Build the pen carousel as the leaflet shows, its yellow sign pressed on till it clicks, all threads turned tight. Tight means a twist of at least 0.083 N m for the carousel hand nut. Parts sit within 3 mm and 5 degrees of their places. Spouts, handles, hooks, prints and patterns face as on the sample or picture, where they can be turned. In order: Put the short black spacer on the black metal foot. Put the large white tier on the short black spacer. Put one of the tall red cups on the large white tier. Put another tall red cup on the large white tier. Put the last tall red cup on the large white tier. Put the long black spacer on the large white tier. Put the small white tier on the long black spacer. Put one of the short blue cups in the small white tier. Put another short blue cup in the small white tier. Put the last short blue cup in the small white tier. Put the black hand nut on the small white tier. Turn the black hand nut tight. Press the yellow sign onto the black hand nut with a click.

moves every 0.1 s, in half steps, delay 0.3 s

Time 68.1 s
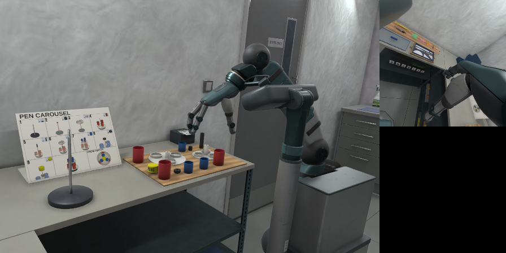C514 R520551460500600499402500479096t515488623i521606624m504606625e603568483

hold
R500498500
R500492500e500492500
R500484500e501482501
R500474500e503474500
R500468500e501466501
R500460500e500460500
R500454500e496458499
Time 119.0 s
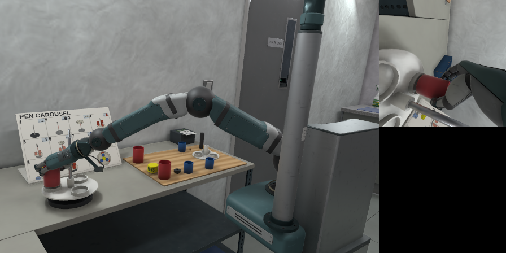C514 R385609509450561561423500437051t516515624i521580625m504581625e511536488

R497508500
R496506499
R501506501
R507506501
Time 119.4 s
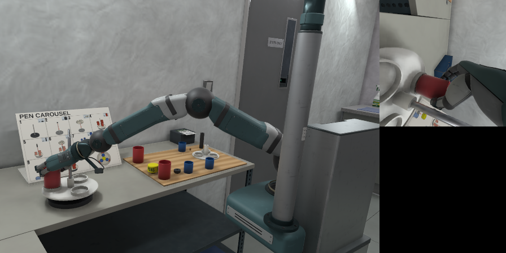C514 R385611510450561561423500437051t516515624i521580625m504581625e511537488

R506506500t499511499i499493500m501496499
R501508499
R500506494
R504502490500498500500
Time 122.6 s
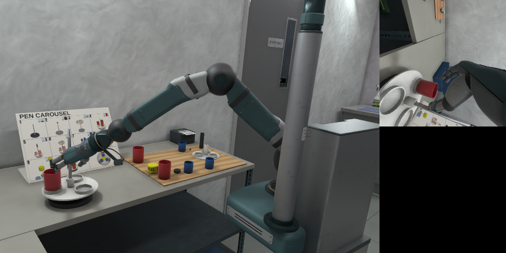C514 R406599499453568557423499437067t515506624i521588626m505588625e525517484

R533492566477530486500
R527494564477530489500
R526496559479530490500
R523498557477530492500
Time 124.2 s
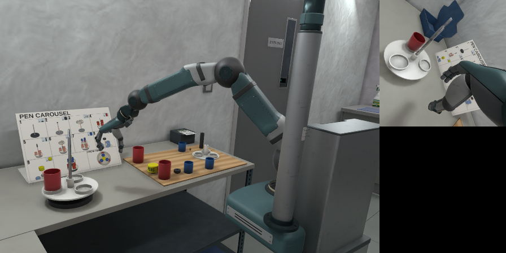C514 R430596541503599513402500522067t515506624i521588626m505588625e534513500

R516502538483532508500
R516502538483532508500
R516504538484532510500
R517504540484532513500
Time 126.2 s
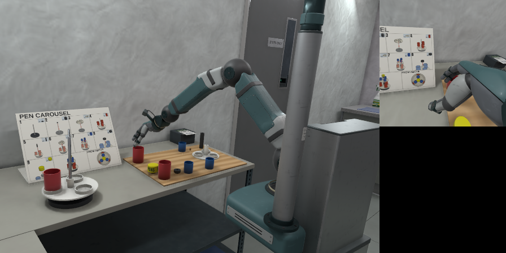C514 R447602588439578490483500599067t515506624i521588626m505588625e542514516

R527526586500522523500
R520530576501518518500
R509532554501510513500
R499532533501506507500
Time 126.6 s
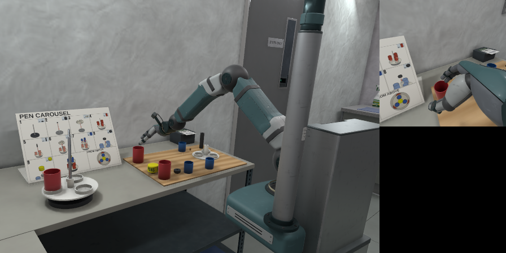C514 R453605606424565502503500600067t515506624i521588626m505588625e542519524

R496520516
hold
hold
hold
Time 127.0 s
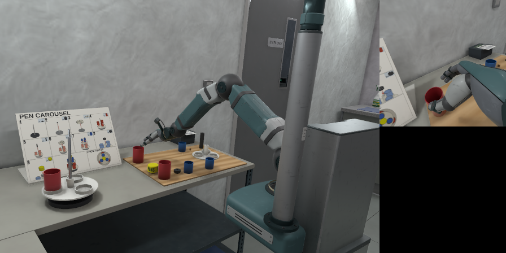C514 R453612616419559508510500599067t515506624i521588626m505588625e540528531

R492516500500498500500t500498500i500502500m499501500
R483530500
R479536501500498500500
R479536501500498500500
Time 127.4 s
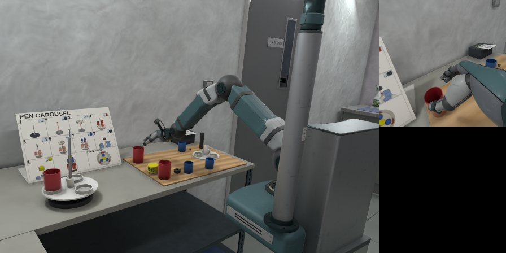C514 R453612617419559508510500599067t515506624i521588626m505588625e540528532

R482532501500498500500
R484526501
R492516500
hold
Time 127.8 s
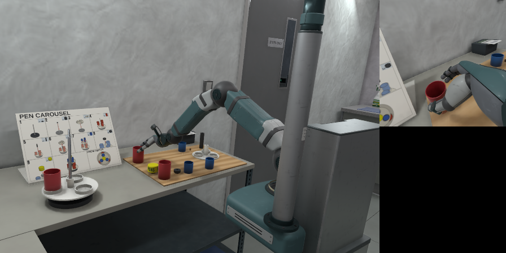C514 R449620617419559507508500600070t515504624i521589626m504589625e536535534

hold
hold
Rt500505500i500497500m500495500
hold
Rt500505500i500497500m500495500
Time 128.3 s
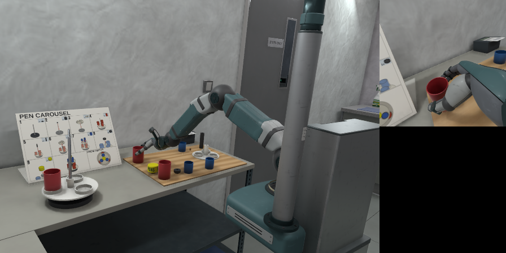C514 R447623617419559506508500600070t515504624i521589626m504589625e535538535

Rt500504500i500497500m500495500
Rt500504500i500496500m500495500
Rt500504500m500495500
Rt500504500i500496500m500495500
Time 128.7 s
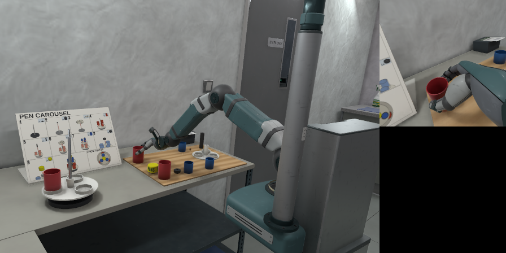C514 R447623617419559506508500600061t515509624i521586626m504584625e535538535

Rt500499500i500496500m500499500
Ri500496500
Ri500495500
Ri500495500
Rt500502500i500499500m500499500
Rt500507499i500498499m500498499
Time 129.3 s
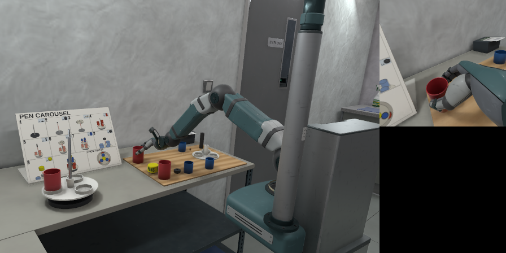C514 R447623617419559506508500600054t515511625i521579626m504579626e535538535

Rt500511499i500495499m500496499
Rt501512499i500493499
Rt501510499
R500492500t501511499i500492499m500495499
R500478500
R496462493500498500500
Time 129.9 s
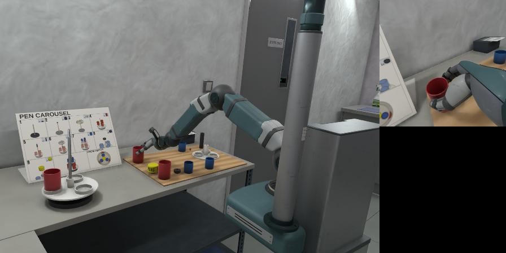C514 R447623617419559506508500600051t515512624i521578625m504578625e535538535

R489446483
R477442463500494500500
R466444441500490500500
R453454422500486500500
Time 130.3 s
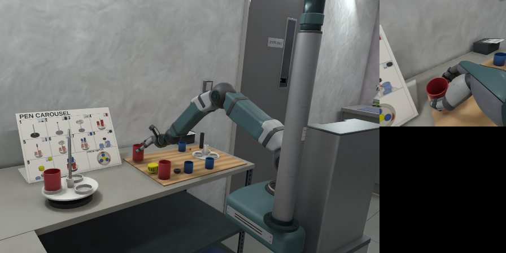C514 R447619616419559506508500600050t515513624i521578625m504578625e535535534

R446466412500484500500
R442476405500484500500
R441484401500482500500
R441488401500482500500
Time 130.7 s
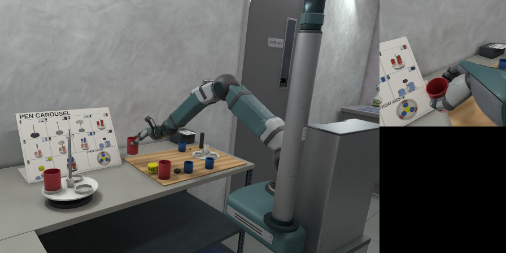C514 R440607605419559501501500600050t515512624i521577625m504578625e536527527

R441492401500482500500
R442494402500482500500
R442496402500482500500
R441498401500482500500
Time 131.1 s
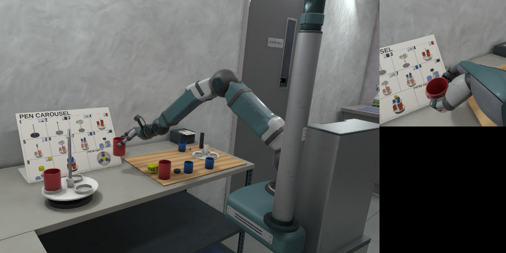C514 R428603584420559491489500599050t515512624i521577625m504578625e533523519

R439500400499482501500
R442502402499484501500
R443506404500484500500
R448510411500484500500
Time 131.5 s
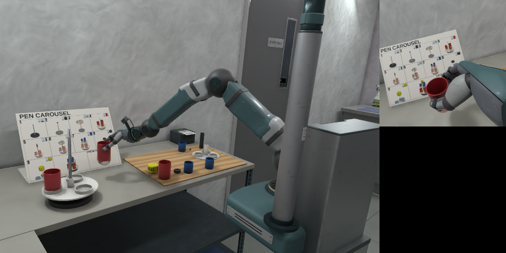C514 R416603564422559481476500597050t515512624i521577625m504578625e528523511

R453514422500486500500
R463514438500490500500
R475516452500492500500
R484510470
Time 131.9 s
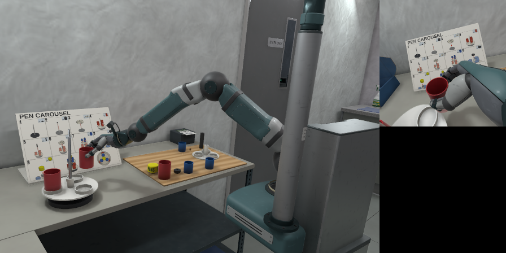C514 R404604543424559471464500593050t515512624i521577625m504578625e523525505

R492506486500498500500
hold
hold
hold
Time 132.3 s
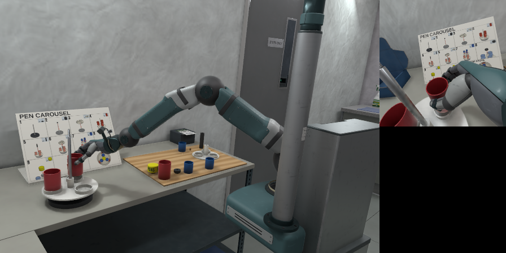C514 R398607533426559467459500591050t515512624i521577625m504578625e519529502

hold
R501508501
R503514503
R500516503499500499500
R500512503
R500508503500500500500
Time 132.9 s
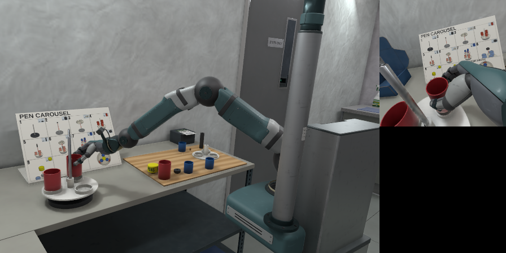C514 R398608532426559467459500591050t515512624i521577625m504578625e519529502

R501506504
R500506500
R500506494
R500508494
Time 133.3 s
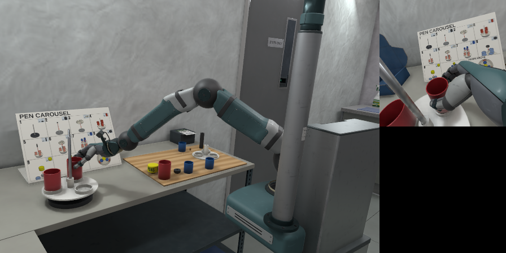C514 R398611533427559467459500591050t515512624i521577625m504578625e518531502

R501510499
R501508501
hold
hold
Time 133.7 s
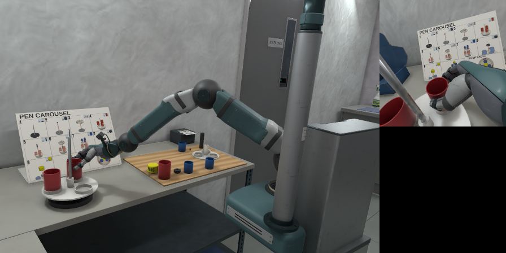C514 R398612532427559467459500591050t515512624i521577625m504578625e517532502

Rt500508500i499494500m501497500
Rt500503500i500498500m500499500
Rt500499500i500501500m500501500
Rt500497500i500503500m500503500
Rt500495500i500505500m500505500
Rt500484500i500518500m500517500
Rt500488500i500516500
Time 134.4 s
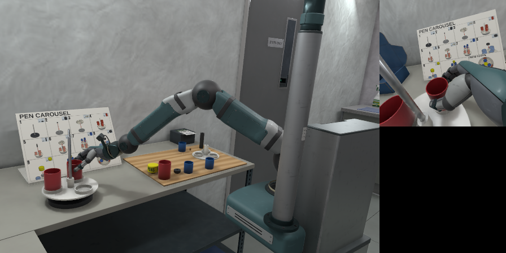C514 R398613533427559467459500591053t515511624i521579626m504579625e517532502

hold
hold
hold
hold
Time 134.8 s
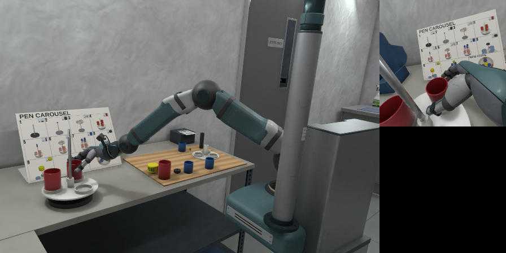C514 R398613533427559467459500591083t515498625i521595626m504594626e517532502

hold
R517492508500502500500
R535484516500504500500
R554478523500506500500
R568476528501506499500
R582476534500508497500
